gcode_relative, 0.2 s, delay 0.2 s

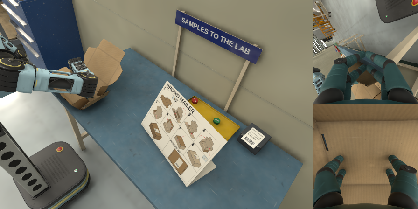R 391 -22 16, 0 0 -100, -5 100 0, 101, tips 18 -58 132, 19 59 131, -19 58 132, -19 -58 131. L 217 199 28, 4 -82 -57, 40 54 -74, 0, tips 18 6 131, 19 -7 131, -19 -5 130, -19 8 130. Base. Camera 18 -972 956, 51 45 -73, 71 -70 6

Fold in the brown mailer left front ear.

T1 G91 G1 X0.0 Y0.0 Z0.0 A0.0 B0.0 C0.0 S100.9
T2 G91 G1 X25.2 Y-2.1 Z2.2 A-0.1 B0.4 C0.5 S0.0
